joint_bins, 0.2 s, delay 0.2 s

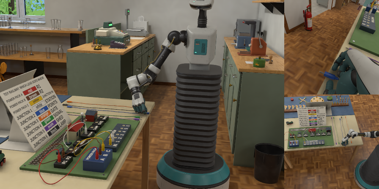R joints 13 31 98 54 -68 4, 505 -296 762, -4 42 -91, 99 11 0, 15, tips 17 25 106, 17 66 107, 6 43 74, -10 40 65, -21 39 59. Torso joints 294. Base. Camera 2427 27 1416, -95 -17 -26, -19 98 2

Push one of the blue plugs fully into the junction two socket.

128 128 128 128 128 128 23 128 129 128 128 126 128 128 128 126 128 128 127 128 128 128 128 128 128 128
